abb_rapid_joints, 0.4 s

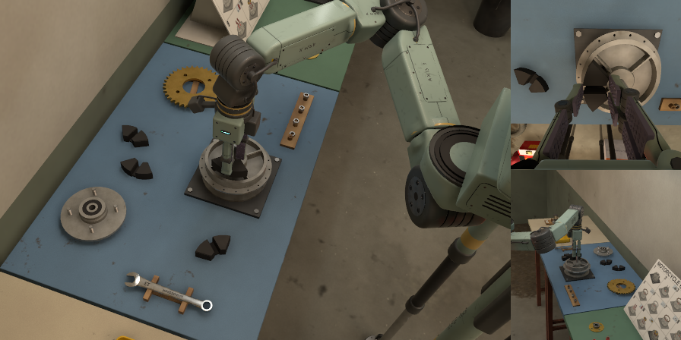R joints 57 107 -77 120 -68 92 56, 619 45 115, 0 0 -100, 17 -99 0, 35. Torso joints 619. Base. Camera 337 621 903, 23 -57 -79, -89 -46 8
MoveAbsJ [57.1,107.2,-76.5,120.0,-68.3,92.5,55.9], vmax, fine, tool0;
g_MoveTo 35.1;
Set_torso [618.6];
Set_base [0.0,0.0,0.0];

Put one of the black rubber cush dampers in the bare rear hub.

MoveAbsJ [57.2,107.1,-76.9,120.0,-68.6,92.2,56.1], vmax, fine, tool0;
g_MoveTo 32.2;
Set_base [-0.2,-0.1,0.0];
